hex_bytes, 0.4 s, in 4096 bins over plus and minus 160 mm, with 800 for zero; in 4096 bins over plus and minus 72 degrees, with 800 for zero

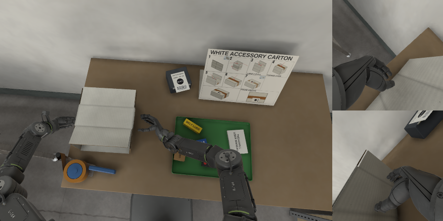R -127 970 265, -100 1 8, 8 34 94, 70, tips 13 -2 104, 18 81 105, 4 81 105, -11 81 102, -24 81 89. L -479 987 288, 78 56 27, 62 -66 -42, 12, tips 12 -27 105, 18 -52 105, 3 -52 105, -11 -52 102, -23 -54 92. Base. Camera 1066, 0 95 32, 100 0 0

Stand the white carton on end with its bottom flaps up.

8017FF9138017FF80F2088008008008008008008008008008008008008008008007FF8B58D2800800800D9E800800800800800800800800800800800800800800800800800800
